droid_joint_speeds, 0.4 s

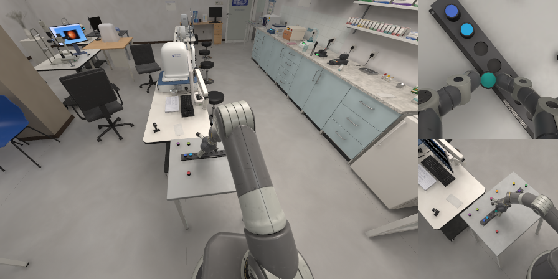R joints -23 52 -9 93 50 30 -11, 695 262 81, 25 36 -90, 87 -50 4, 19, tips 0 -22 176, 30 105 172, 0 20 178, -30 105 172. Torso joints 827. Camera 20 163 898, 70 5 -72, 8 -100 0

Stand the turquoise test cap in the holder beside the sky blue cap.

[-0.12, 0.27, -0.03, -0.37, -0.10, 0.14, -0.01, 0.97, 0.000, 0.000, 0.000, 0.000, 0.000, 0.000, 0.000, 0.000, 0.000, 0.000, 0.000, 0.000, 0.002]
